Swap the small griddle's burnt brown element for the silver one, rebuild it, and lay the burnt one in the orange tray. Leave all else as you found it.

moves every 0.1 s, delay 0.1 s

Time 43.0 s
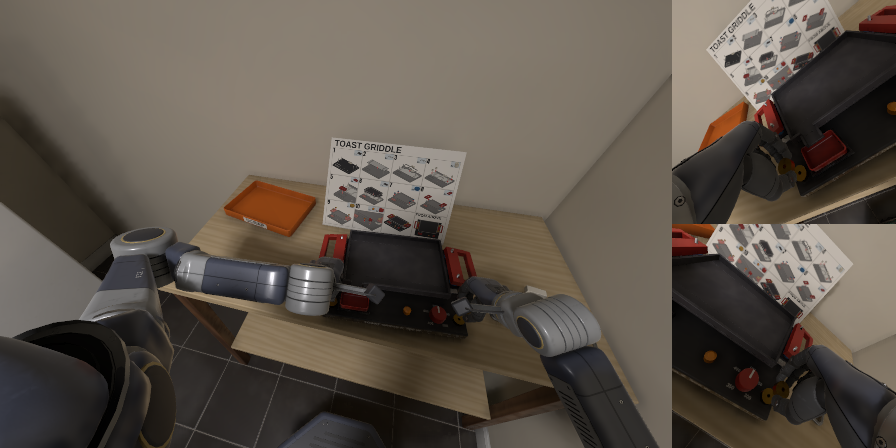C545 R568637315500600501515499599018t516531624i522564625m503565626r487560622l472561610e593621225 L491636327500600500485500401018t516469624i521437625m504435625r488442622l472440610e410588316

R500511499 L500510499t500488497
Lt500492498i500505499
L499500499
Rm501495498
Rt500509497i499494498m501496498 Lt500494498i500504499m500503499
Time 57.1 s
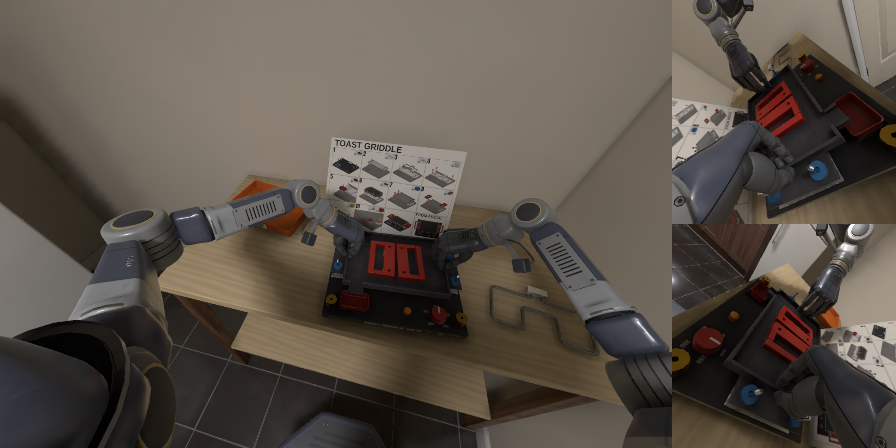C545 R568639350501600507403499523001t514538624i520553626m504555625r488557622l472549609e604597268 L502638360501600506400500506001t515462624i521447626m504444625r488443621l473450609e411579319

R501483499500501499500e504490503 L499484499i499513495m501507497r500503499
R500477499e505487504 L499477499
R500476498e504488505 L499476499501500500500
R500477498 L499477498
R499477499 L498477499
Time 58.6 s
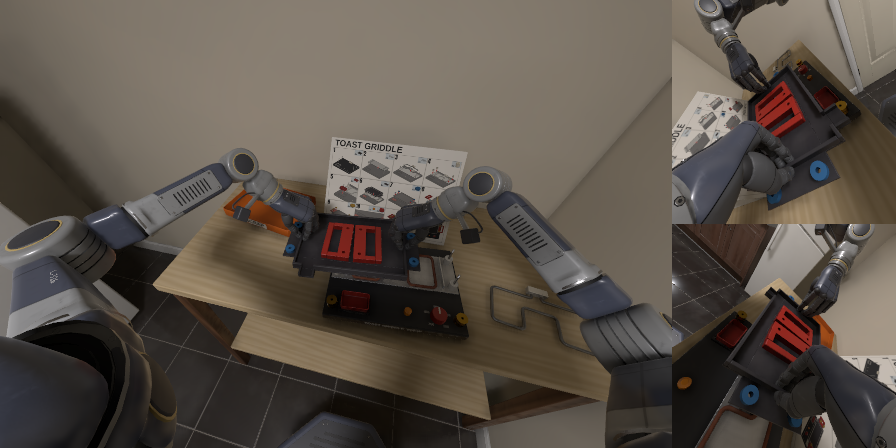C546 R534621352501600507402500522001t514538624i520553626m504555626r488557622l472549609e598589280 L468621361501600507400501505001t515462624i522447626m505444626r487443622l473450609e391572305

R452498503e478494522 L452497501
R453498503e476494522 L451497501500499500500
R453498503500500500500t504520492e474494521 L452498501
R453497503e471493521 L452498501500499501500
R453497503e469495519 L452498501500499501500i498514494r501504499
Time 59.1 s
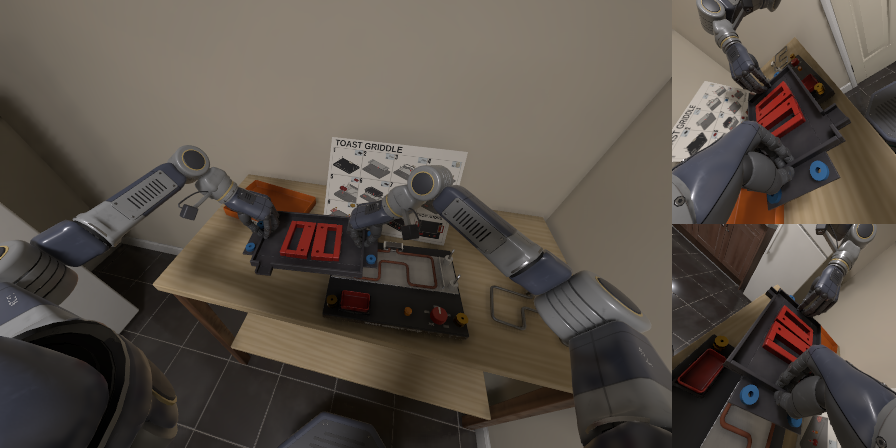C546 R508621354501600507402500520001t514538624i520553626m504555626r488557622l472549609e586586292 L441621362502600507400501504001t515462624i522446626m505444626r487443622l473450609e383574294

R454498502501499500500e468494518 L453497500
R454498503e466492517 L453497500500499501500
R454498503e464492515 L453498501
R455503503e462495512 L454503501500499501500
R458510503501500500500e462499509 L457510501
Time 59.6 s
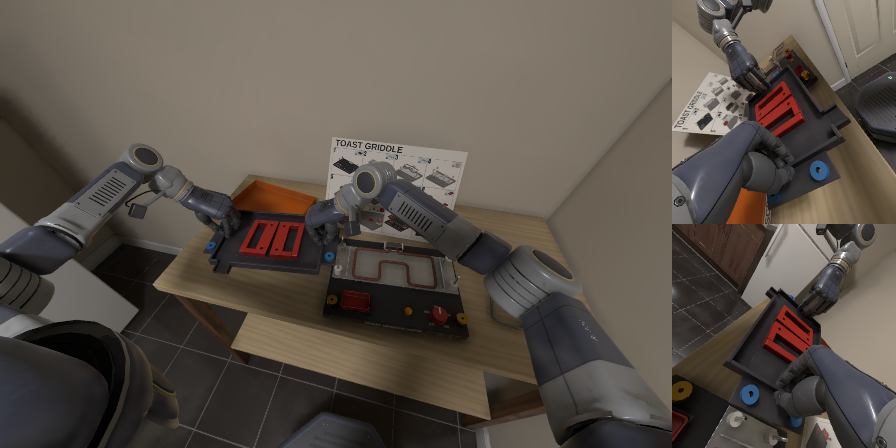C546 R482621356501600507402500519001t515538624i520553626m504555626r488557622l472549609e568583301 L415622363501600507400501502001t515462624i523447626m505445626r488443622l473450609e380573288

R470524501e471507503 L469524500500499500500
R483537500e481514498 L482536499
R495543500e488519495 L494542499
R501543500e491519494 L500541499
R503535499e494515494 L501532498
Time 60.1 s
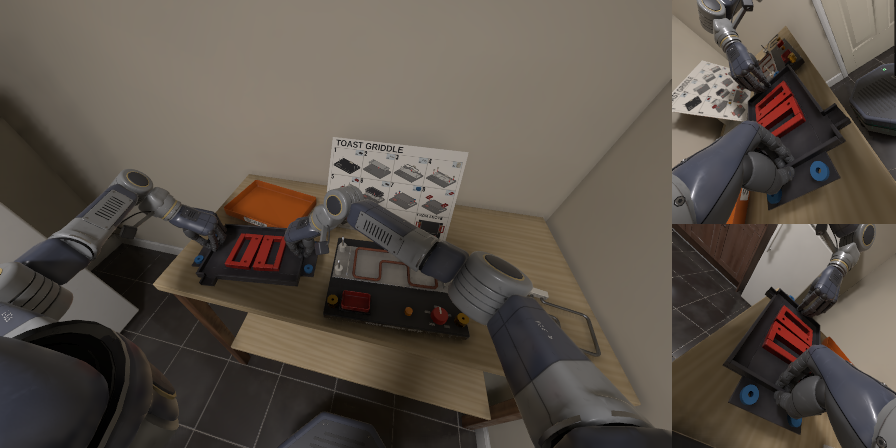C546 R470639357502600507402500518001t515538624i520553626m504555626r488557622l472549609e555588302 L403640364502600507400502501001t515462624i523447626m505445626r488443622l473450609e382579289

R502526498e494511495 L501523498
R502518498e494508497 L500516498
R502513499e495506498 L500511498
R502507499e496503499 L501505498
R502501499500500500500e498500500
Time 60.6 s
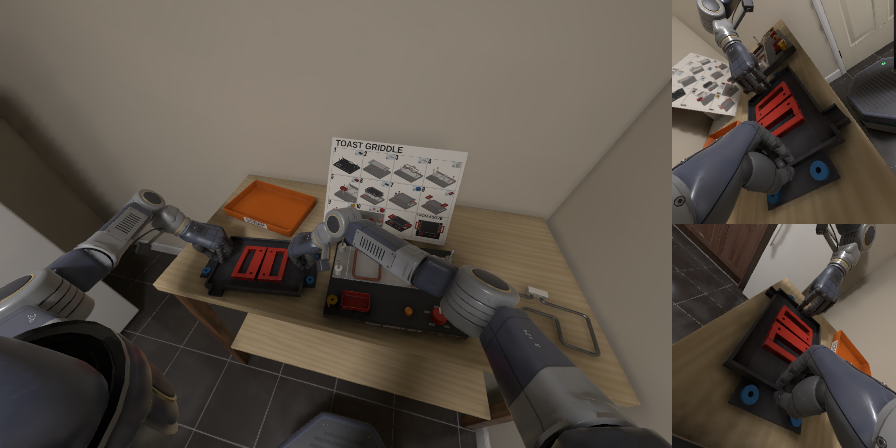C546 R470652357501600507402500518001t515538624i520553626m504555626r488557622l472549609e553594299 L403652364501600507400501501001t515462624i523447626m505445626r488443622l473450609e385585290

Re498499501
hold
R502499499t503515495i500489496m500494498r500497499 L501498499t502485495i498511496m500505498
Rt501505498i500496499m500498499r500499500 Lt501495498i499504498m500502499r500501500
Rt500499500i500501500m500501500r500501500l500501500 Lt500501500i500499500m500499500r500499500l500499500
Rt500498500i500502500m500502500r500502500l500503500 Lt500502500i500498500m500498500r500498500l500498500
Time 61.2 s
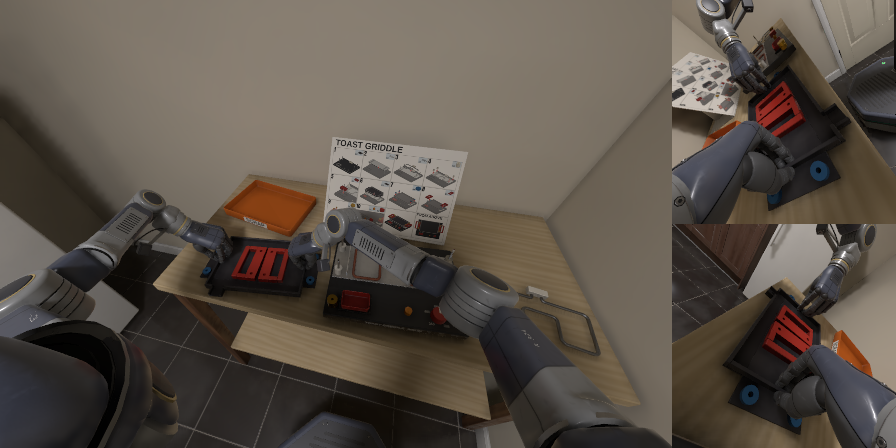C545 R470652357501600507402500518003t514537624i520554626m503556626r487557622l472549609e552594300 L403652364501600507400501501002t515463624i522446626m504444626r488443622l473450609e385586290

Rt500497500i499503500m500503500r500504500l500504500 Lt500503500i500497500m500497500r500496500l500496500
Rt500496500i499504500m500504500r500505500l500505500 Lt500504500i500496500m500496500r500495500l500495500
R501499498t500493500i500513499m501509499r500508500l500514500 Lt500507500i500490500m500492500r500493500l499490500
Ri501509499m501507499r500505499 Li499491500m500494500l499487500
Rt501496500i502506499m500504499
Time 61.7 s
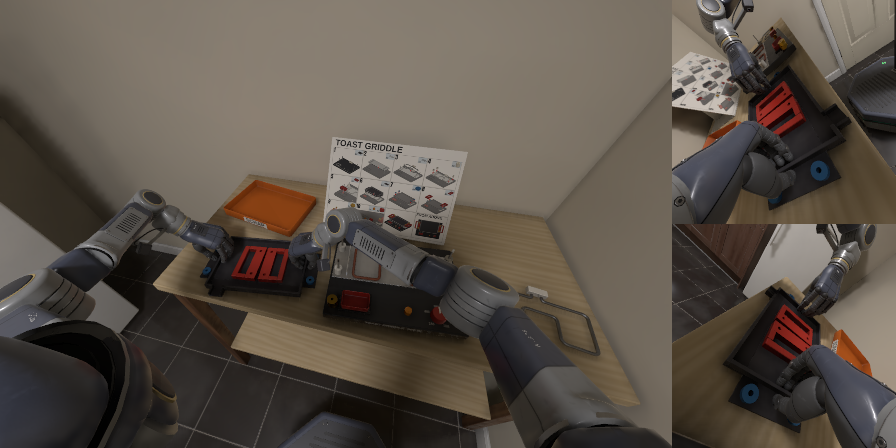C545 R470652357501600507402500518017t514531624i519563626m504563626r487565622l472560609e552594300 L403652364501600507400501501016t515469624i522439626m504437626r488436622l472442609e385586291

Ri501500500l500505500 Li499498500
Ri501499500
hold
hold
L501498498
R501496499 L500496498
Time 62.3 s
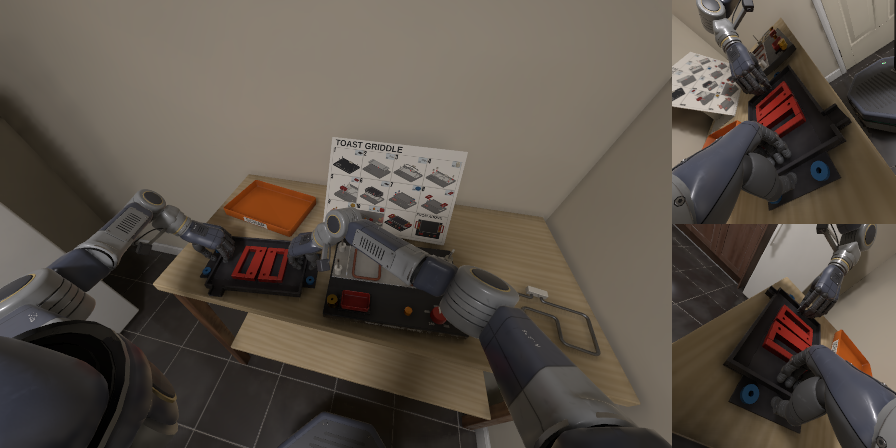C545 R470652357501600507402500518021t515529624i521565625m504565625r487566621l472567609e552594300 L403652364501600507400501501021t515471624i521435626m504435626r488434622l472433609e384586290

R501487499 L500486499
R501476498 L501476499
R501472498 L501473498
R501475498 L501475498
R501485499 L501484498
